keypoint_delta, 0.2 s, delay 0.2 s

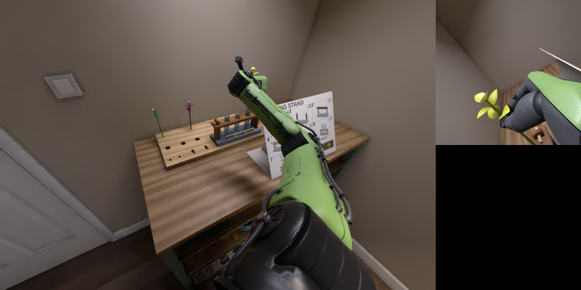R 158 249 736, -11 38 92, 99 2 11, 0, tips 15 38 125, 16 54 126, 6 44 68, -10 41 61. Base. Head -49 40. Camera 553, 0 64 76, 100 0 0

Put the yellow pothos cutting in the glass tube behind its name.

R500544501501501499501502499t501507498i501494498m500500500r500500500 B500500500
